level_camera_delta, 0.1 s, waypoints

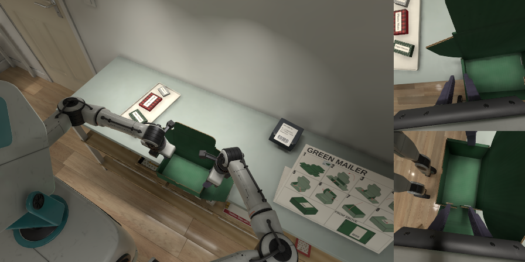R 66 904 373, -22 97 11, 45 0 90, 55. L -139 895 482, -2 97 25, 89 13 -44, 29. Base. Camera 1776, 1 83 56, 100 -2 0

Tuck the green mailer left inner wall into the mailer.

R500504500500500500501 L498512501499500501501 B500500500
